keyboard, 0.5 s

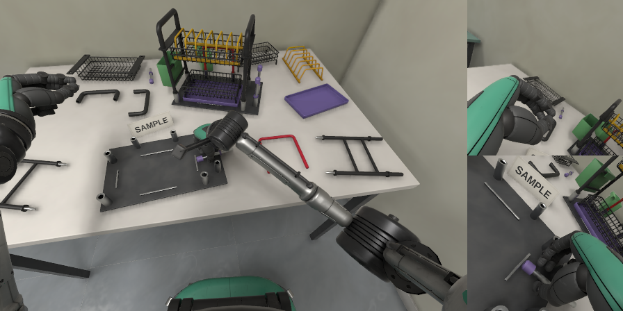R -77 474 358, -2 100 2, -50 -3 86, 23, tips 15 28 125, 23 66 125, 6 66 125, -10 40 66, -21 39 60. L -321 234 344, 39 38 84, 86 19 -48, 0, tips 16 -45 121, 24 -54 125, 6 -52 124, -9 -40 58, -21 -37 54. Base. Head -3 45. Camera 504, 1 80 60, 100 -1 0

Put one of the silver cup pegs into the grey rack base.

R> f4 x12 thumb 0 7 0 index 0 -5 0 middle 0 -5 0
